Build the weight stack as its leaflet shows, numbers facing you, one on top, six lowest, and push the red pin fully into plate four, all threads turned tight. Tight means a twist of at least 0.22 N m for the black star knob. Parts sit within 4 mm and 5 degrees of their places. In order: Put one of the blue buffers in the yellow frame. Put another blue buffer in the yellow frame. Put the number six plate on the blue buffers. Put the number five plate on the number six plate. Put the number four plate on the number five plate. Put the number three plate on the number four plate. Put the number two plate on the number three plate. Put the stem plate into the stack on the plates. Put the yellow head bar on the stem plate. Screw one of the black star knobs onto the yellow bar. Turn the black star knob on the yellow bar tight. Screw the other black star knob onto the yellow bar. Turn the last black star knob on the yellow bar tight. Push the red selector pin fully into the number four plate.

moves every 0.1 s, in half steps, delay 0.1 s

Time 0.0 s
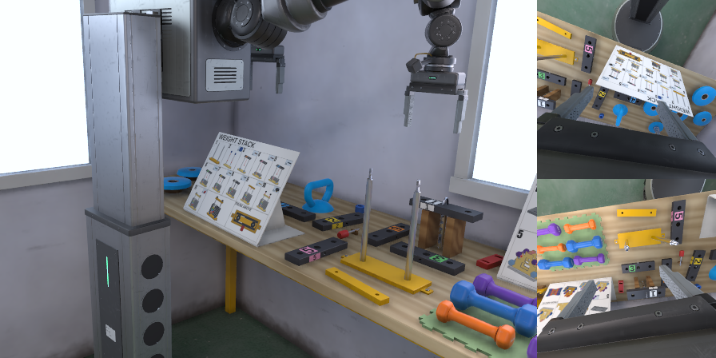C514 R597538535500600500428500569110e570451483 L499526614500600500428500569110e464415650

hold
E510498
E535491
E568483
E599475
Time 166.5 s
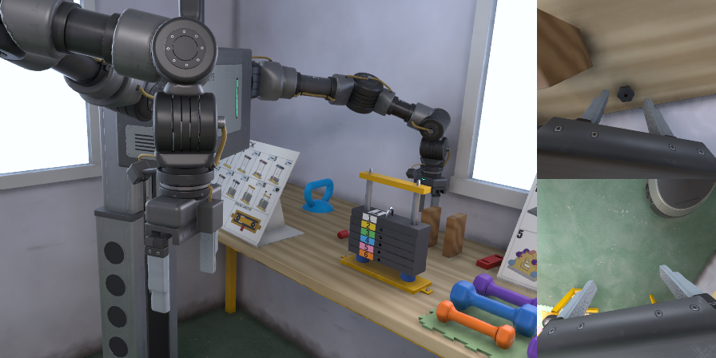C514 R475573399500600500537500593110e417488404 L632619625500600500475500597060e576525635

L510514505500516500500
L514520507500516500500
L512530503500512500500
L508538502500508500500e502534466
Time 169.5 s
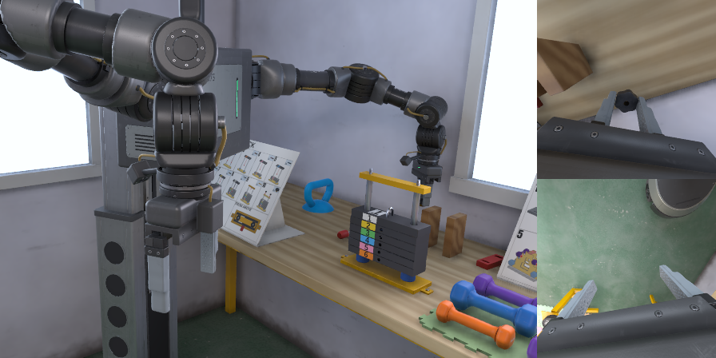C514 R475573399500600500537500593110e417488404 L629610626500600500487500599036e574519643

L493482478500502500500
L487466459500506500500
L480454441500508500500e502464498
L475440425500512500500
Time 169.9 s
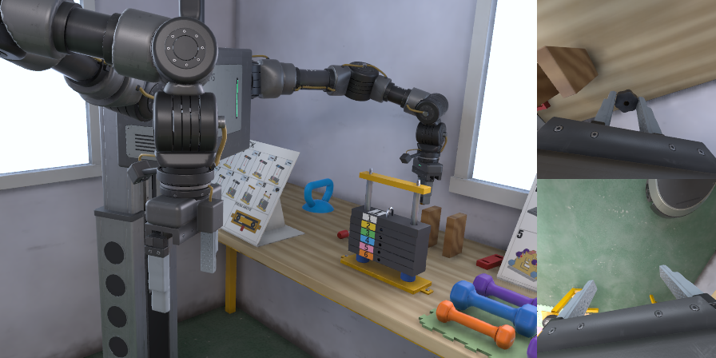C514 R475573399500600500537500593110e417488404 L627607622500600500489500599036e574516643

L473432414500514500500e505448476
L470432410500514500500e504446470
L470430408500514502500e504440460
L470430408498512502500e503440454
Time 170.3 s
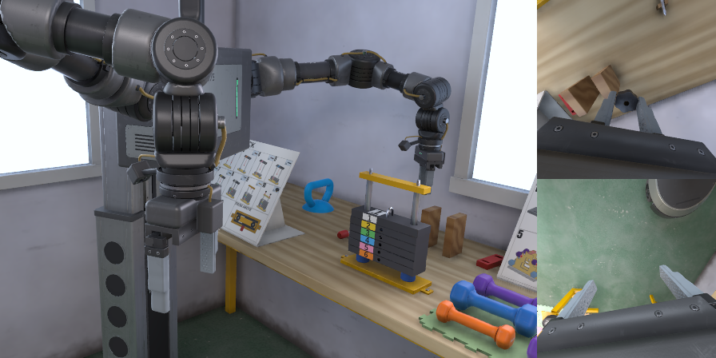C514 R475574399500600500537500593110e417488404 L622593605501600501498499600036e575506639

L470430410500512502500e501440448
L470432410500514500500e498440442
L470434410500514500500e496444440
L470436408500512500500e494450438
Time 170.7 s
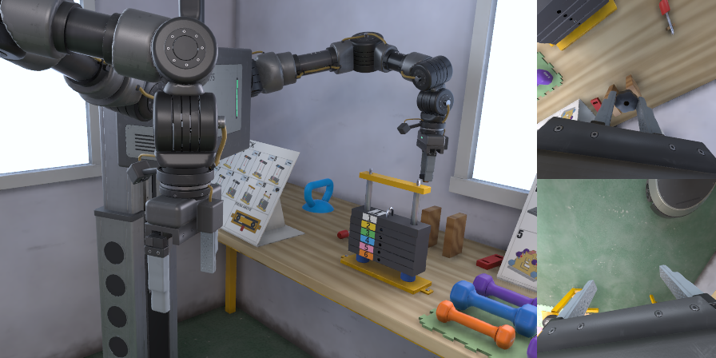C514 R475573399500600500537500593110e417488404 L615579586500600500507500600036e575493629

L473440412500512500500e490448432
L473446412500512502500e486452433
L473454416500512502500e486462435
L473462416498512500500
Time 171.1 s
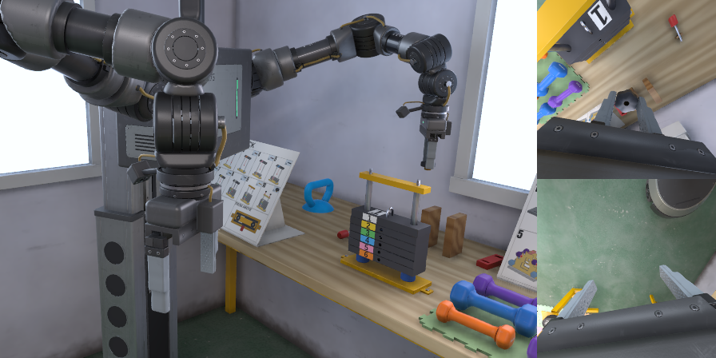C514 R475573399500600500537500593110e417488404 L609566567500600501516499599036e573482615

L473468416500512500500
L475476417500510500500
L475482419500510500500
L478488427500510500500
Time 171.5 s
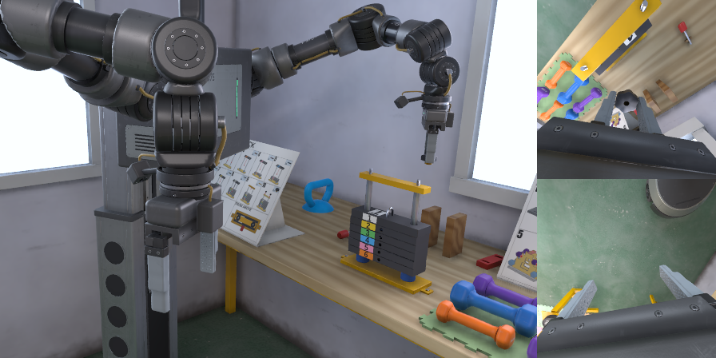C514 R475573399500600500537500593110e417488404 L603559549500600501525499597036e570478600

L478494435498508500500
L483502449498506500500e489500457
L487508459500506500500e490502463
L490514471e494506470
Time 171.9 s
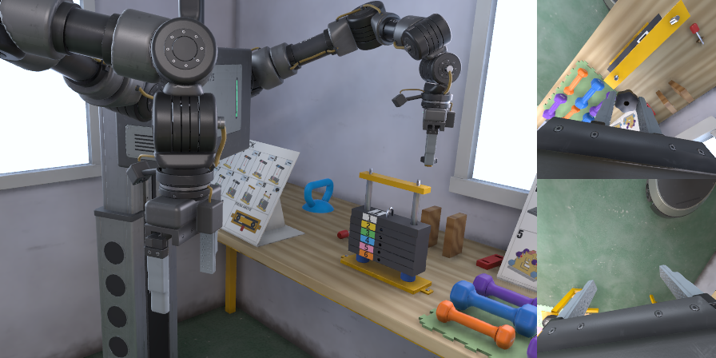C514 R475574399500600500537500593110e417488404 L598558536500600500530500595036e567478589

L493518478500504500500
L497520488
L500516494
L500512500
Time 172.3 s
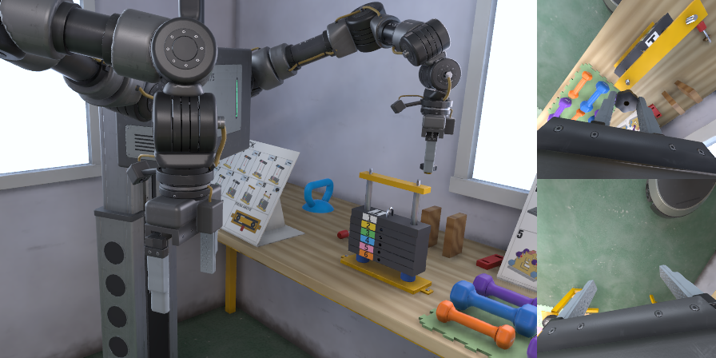C514 R475574399500600500537500593110e417488404 L596561530500600501533499594036e567480584

L500506500
hold
hold
hold
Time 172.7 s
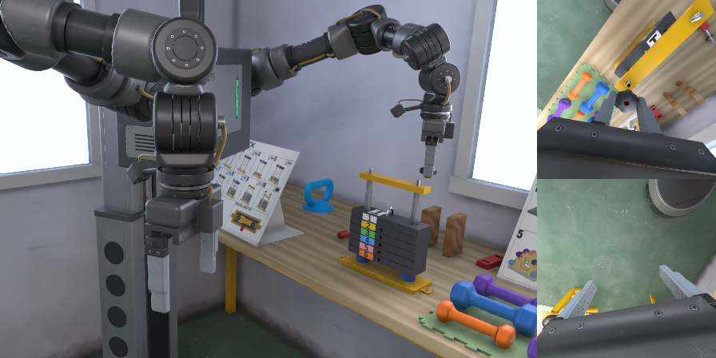C514 R475573399500600500537500593110e417488404 L596563530500600500533500594036e567481584

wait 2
L498500502
L492502504
L490502505
L488502505
L488502505
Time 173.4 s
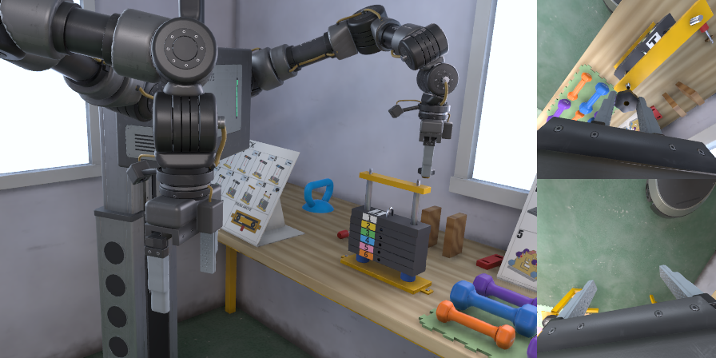C514 R475573399500600500537500593110e417488404 L595564531500600500533500594036e567481585

L488504505
L490504503
L490504503
L492506502
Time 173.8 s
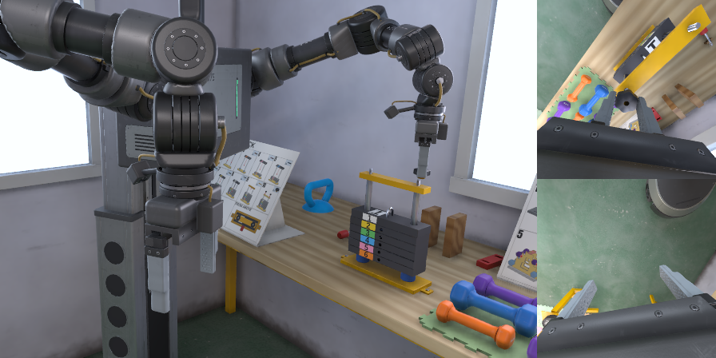C514 R475573399500600500537500593110e417488404 L593564532500600500533500594036e568481587

L494508502
L498510502
L500510502
L500510500
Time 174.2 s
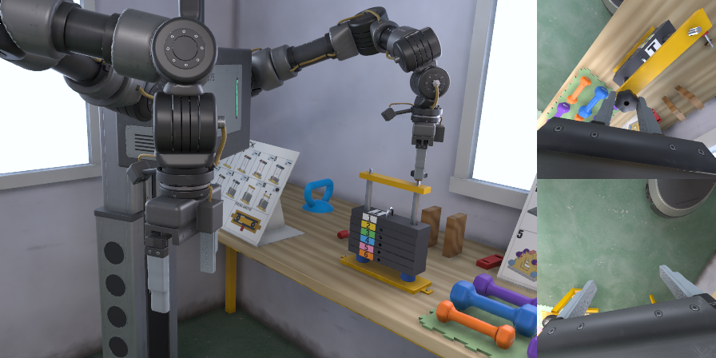C514 R475573399500600500537500593110e417488404 L592566532500600500533500594036e569482587

L500510500
L500510500
L500508502
L500500500
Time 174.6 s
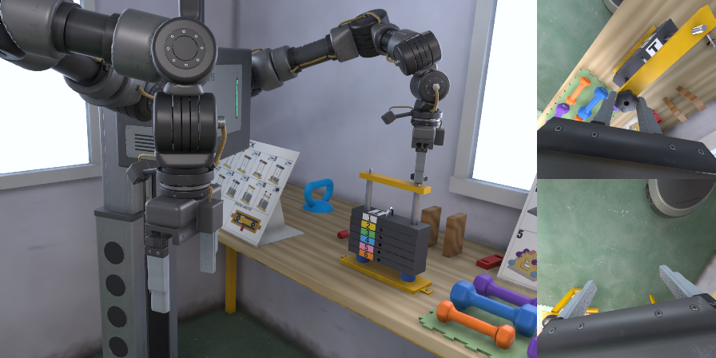C514 R475573399500600500537500593110e417488404 L592568532500600500533500594036e569483587

L500500500500500500500
hold
hold
hold
hold
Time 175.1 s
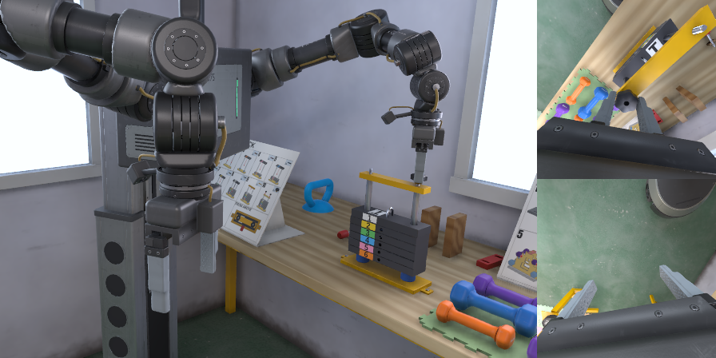C514 R475573399500600500537500593110e417488404 L592568532500600500533500594036e569483587

hold
L500500502500508500500
L500502502500520500500
L500502502500544500500
L500502502500566500500
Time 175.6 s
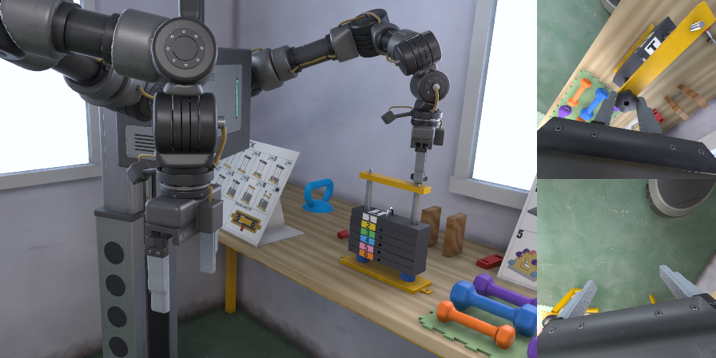C514 R475573399500600500537500593110e417488404 L592568532500600500539500592036e569483588

L500504500500586500500
L500504500500598500500
L500504500500602500500
L500504502500604500500
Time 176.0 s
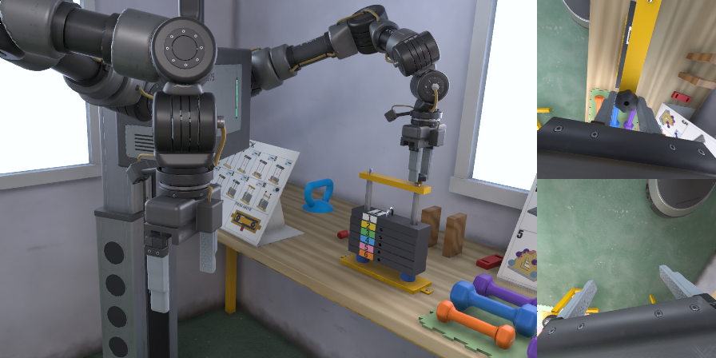C514 R475573399500600500537500593110e417488404 L592568532500600500583500556036e568481587

L500502502500604500500
L500504502500606500500
L500504500500606500500
L500504500500604500500
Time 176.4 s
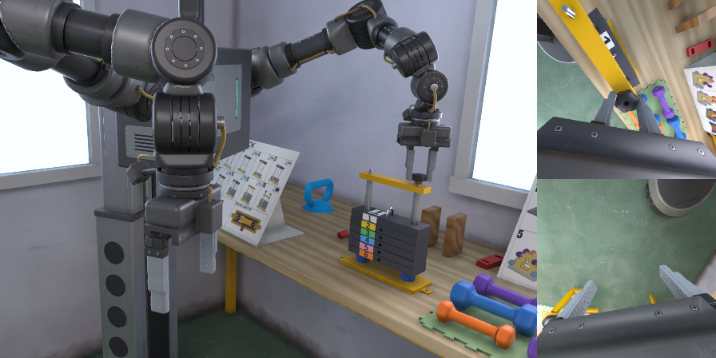C514 R475574399500600500537500593110e417488404 L592568532500600500599500484036e566477586

L500504502500604500500
L500502502500604500500
L500502502500606500500
L500504502500606500500
